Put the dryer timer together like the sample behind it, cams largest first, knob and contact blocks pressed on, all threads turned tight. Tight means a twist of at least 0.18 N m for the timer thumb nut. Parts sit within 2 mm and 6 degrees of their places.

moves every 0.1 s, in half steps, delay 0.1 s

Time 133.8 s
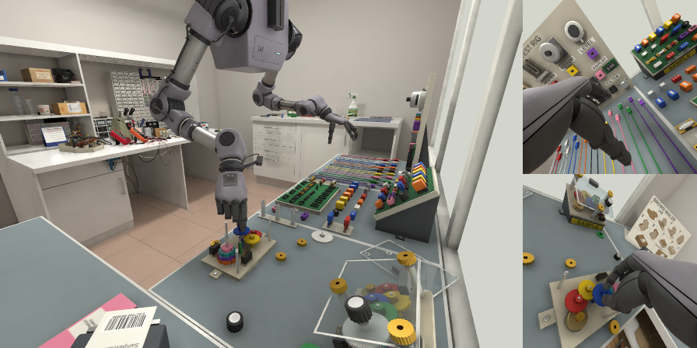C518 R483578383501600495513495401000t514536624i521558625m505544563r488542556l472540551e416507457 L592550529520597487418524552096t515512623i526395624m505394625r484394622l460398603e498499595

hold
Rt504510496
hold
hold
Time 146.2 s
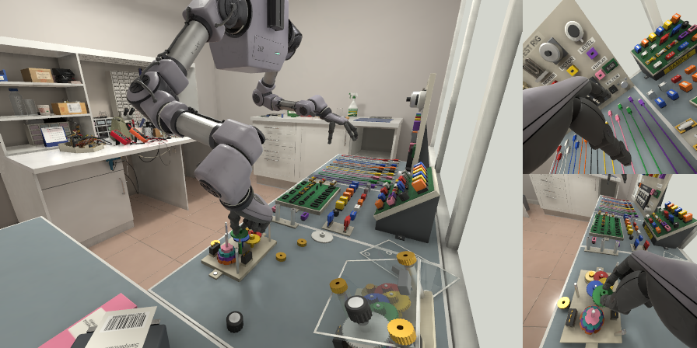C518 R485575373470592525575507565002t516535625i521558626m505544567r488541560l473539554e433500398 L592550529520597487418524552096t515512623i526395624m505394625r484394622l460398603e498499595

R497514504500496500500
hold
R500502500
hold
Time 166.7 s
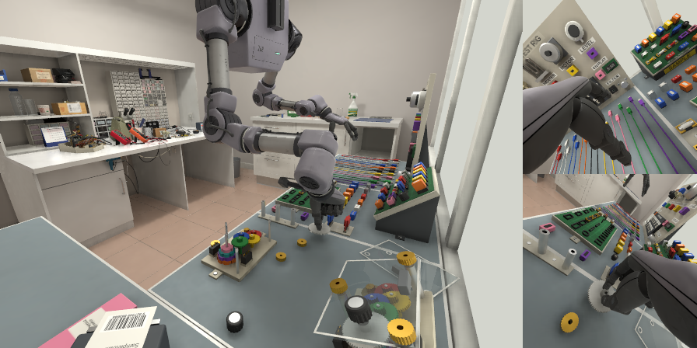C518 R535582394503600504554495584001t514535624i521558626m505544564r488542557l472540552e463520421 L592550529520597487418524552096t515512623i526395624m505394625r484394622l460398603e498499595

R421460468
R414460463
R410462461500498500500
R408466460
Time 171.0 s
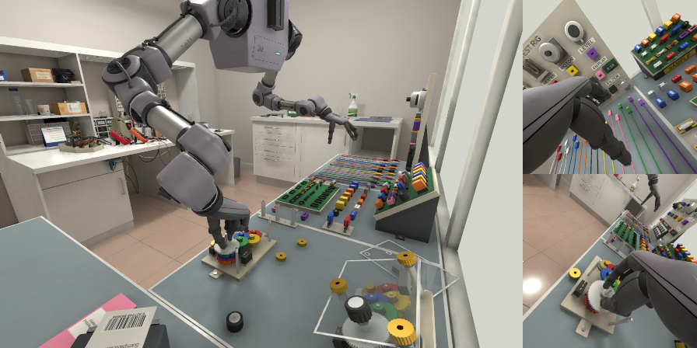C518 R477580370502600504553495584010t515529624i522563626m505545564r488542558l472539552e421491396 L592550529520597487418524552096t515512623i526395624m505394625r484394622l460398603e498499595

Rm500499507r500498506l500499505
Rm500500505r500499504l500499504
Rl500499504
hold
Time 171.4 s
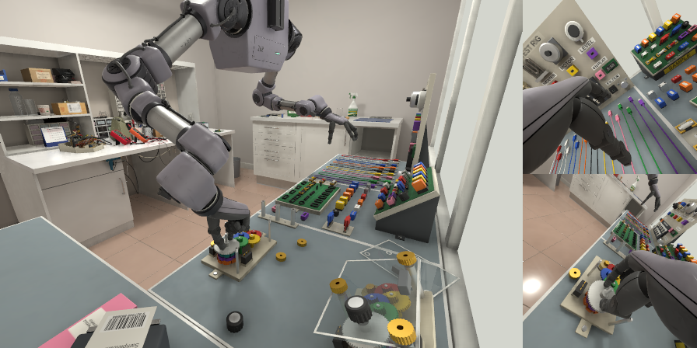C518 R477580370502600504553495584011t514528624i522565626m505543573r489540565l473538558e421491396 L592550529520597487418524552096t515512623i526395624m505394625r484394622l460398603e498499595

Rm500500501r500500501
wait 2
R500474500
R502450500
R507448505
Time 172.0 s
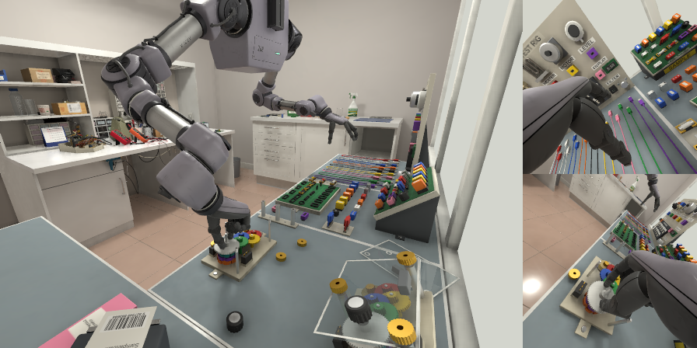C518 R477577370502600504553495584011t514528624i522565626m505543574r489540566l473538559e418485393 L592550529520597487418524552096t515512623i526395624m505394625r484394622l460398603e498499595

R518460518500500500500t501502500i500498500
R537478536t501505499i500495499
R553494550498500500500t501501500i500499500
R567502564
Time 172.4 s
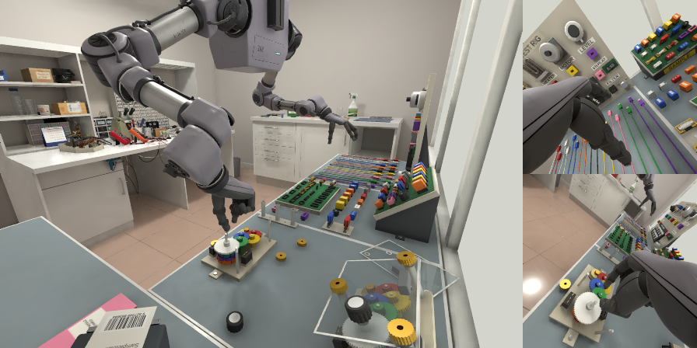C518 R482570375502600503553496585007t515531624i522562625m505543574r489540566l473538559e416483393 L592550528520597487418524552096t515512623i526395624m505394625r484394622l460398603e498499595

R574506571
R576506571498500500500
R576506571
R576506573498500502500
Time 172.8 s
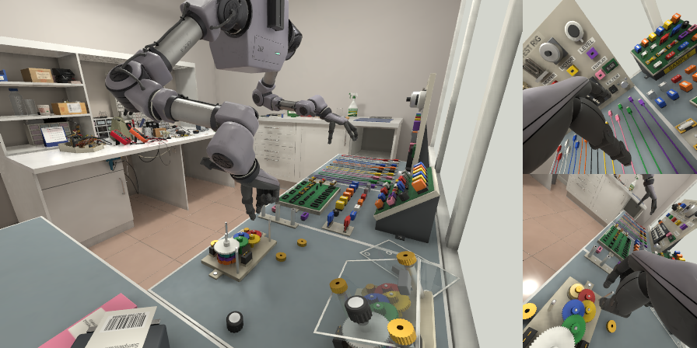C518 R498571390501600502553498585009t516530624i522563626m505543574r489540566l473538559e423501408 L592550529520597487418524552096t515512623i526395624m505394625r484394622l460398603e497499595

R576506573
R576506573498502500500
R572506569
R558506555498500502500
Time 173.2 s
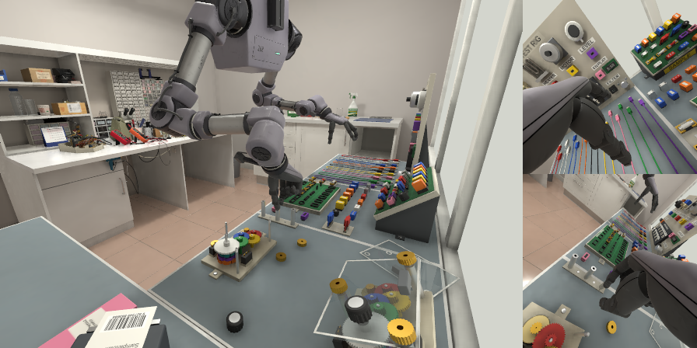C518 R515572405501600501554499584009t516530624i522563626m505543574r489540566l473538559e440518429 L592550529520597487418524552096t515512623i526395624m505394625r484394622l460398603e497499595

R541502537
R521500519
hold
hold
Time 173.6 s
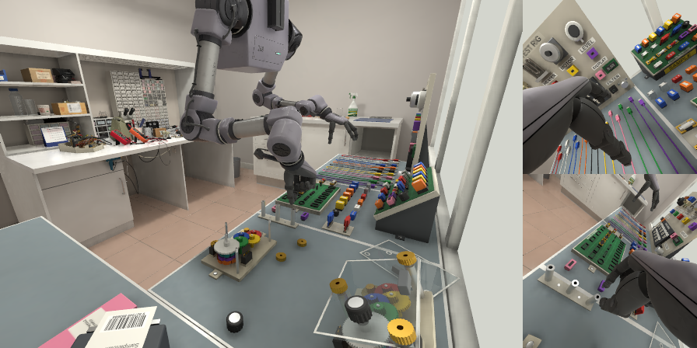C518 R522573413500600500554500584009t516530624i522563626m505543574r489540566l473538559e448521437 L592550529520597487418524552096t515512623i526395624m505394625r484394622l460398603e498499595

hold
hold
hold
hold
R500520500
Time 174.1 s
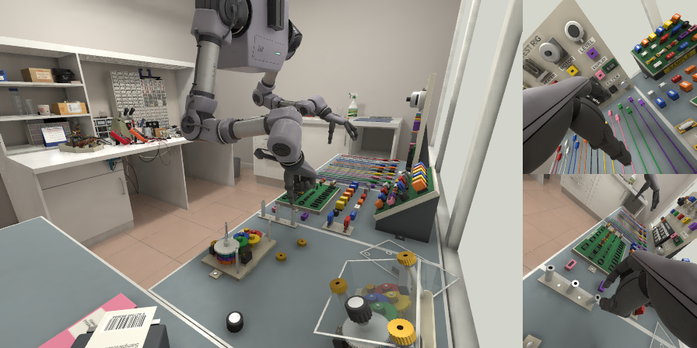C518 R522573412500600500554500584009t516530624i522563626m505543574r489540566l473538559e447521437 L592550529520597487418524552096t515512623i526395624m505394625r484394622l460398603e498499595

R502538500
R502540502
R500532500
R500528500
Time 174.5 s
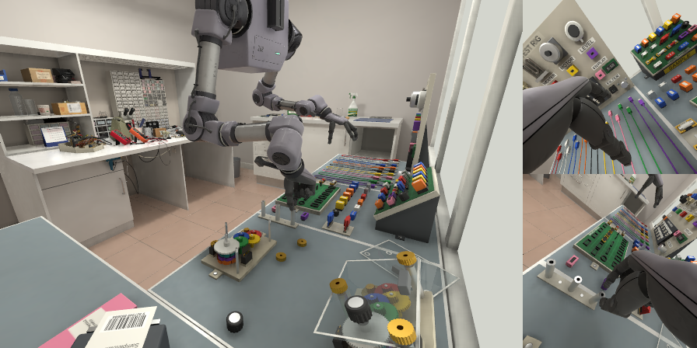C518 R522580413500600500554500584009t516530624i522563626m505543574r489540566l473538559e450522439 L592550529520597487418524552096t515512623i526395624m505394625r484394622l460398603e498499595

R500524500
R500514500
hold
hold
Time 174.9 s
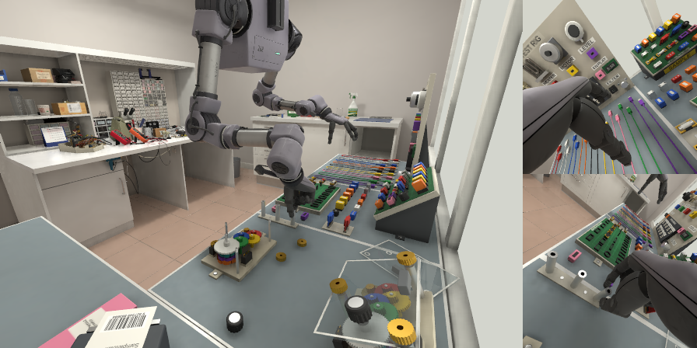C518 R522584412500600500554500584009t516530624i522563626m505543574r489540566l473538559e451522439 L592550529520597487418524552096t515512623i526395624m505394625r484394622l460398603e498499595

Rt500501500i500497500
Rt499504500i499494500
hold
Rt499504500i499494500
Rt500504500i499493499
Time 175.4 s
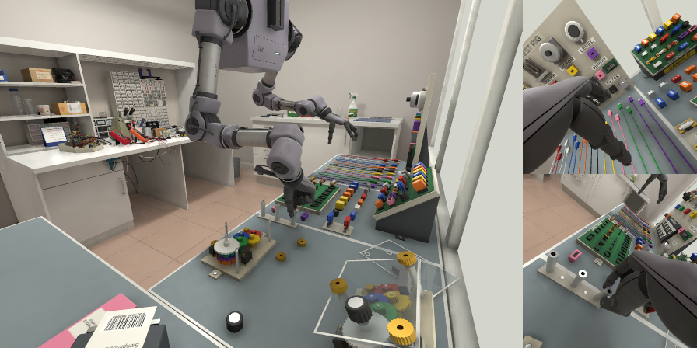C518 R522584412500600500554500584003t515533624i521559626m505543574r489540566l473538559e450522439 L592550529520597487418524552096t515512623i526395624m505394625r484394622l460398603e498499595

Rt501502499i500496498
Rt501507498i499493497m500500498r500501498l500500499
Rt502511497i499490496m500500497r500500497l500500497
Rm500500497
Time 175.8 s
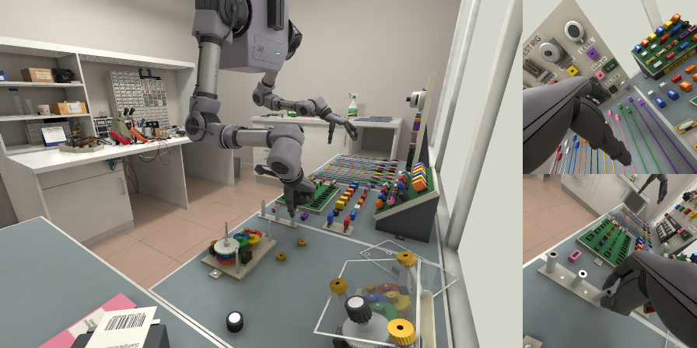C518 R522584412500600500554500584002t514533624i521557625m505543573r489540565l473538559e450522439 L592550529520597487418524552096t515512623i526395624m505394625r484394622l460398603e498499595

Rt502510497m500500497r500500497
Ri499489496m500500497r500500497l500500498
Rm500500497l500500498
Rm500500497r500500497l500500498
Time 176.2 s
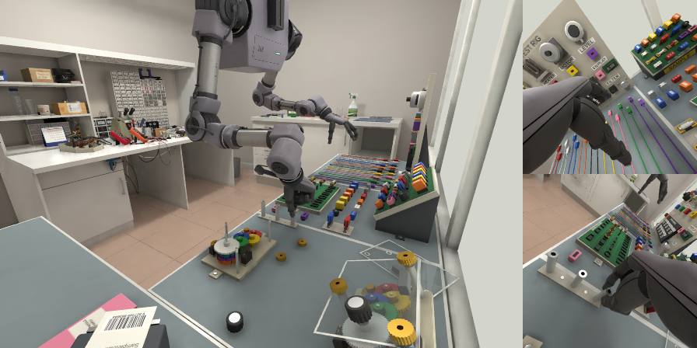C518 R522584412500600500554500584001t514534624i521557626m505543569r489540561l473538556e450522439 L592550529520597487418524552096t515512623i526395624m505394625r484394622l460398603e498499595

R500498500i499490496m500500497l500500498
R500484500
R500468498m500500497r500501498l500501498
R497456494
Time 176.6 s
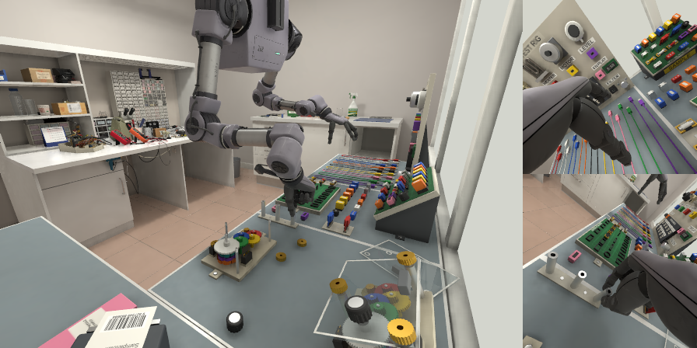C518 R522582413500600500554500584001t514534624i521556626m505543566r489540559l473538554e450522439 L592550529520597487418524552096t515512623i526395624m505394625r484394622l460398603e498499595

R490452487
R480458472t502510497m500501498r500501498l500501499
R470464457500500498500
R460464441
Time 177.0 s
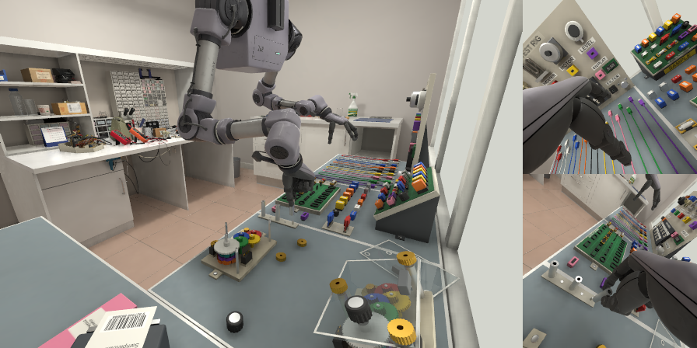C518 R519572408500600500554500584001t514534624i521556626m505544563r488542557l473539552e442518430 L592550529520597487418524552096t515512623i526395624m505394625r484394622l460398603e498499595

R451464430m500501500r500501500l500501499
R448464422
R445466418500500500500
R443474417
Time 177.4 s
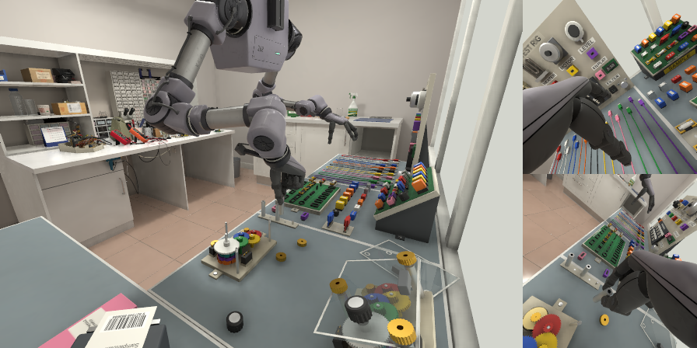C518 R509564393501600500554500584002t514534624i521556626m505545563r488543556l472540551e427502406 L592550529520597487418524552096t515512623i526395624m505394625r484394622l460398603e498499596

R441482417
R441492415500500498500
R440500413
R445504418
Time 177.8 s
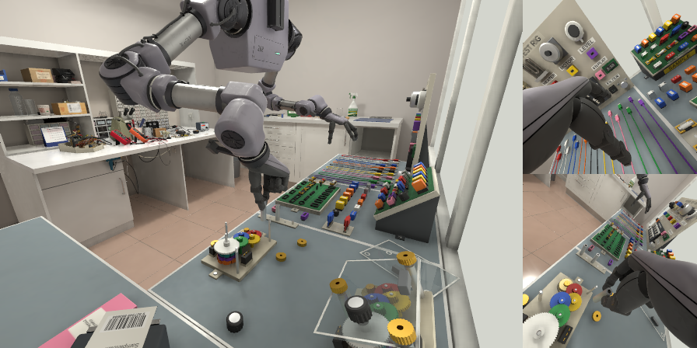C518 R497561377501600499554500584002t514534624i521556626m505545563r488543556l472540551e421487393 L592550528520597487418524552096t515512623i526395624m505394625r484394622l460398603e498499596

R453506430
R460508443
R471508459498498500500
R483512474
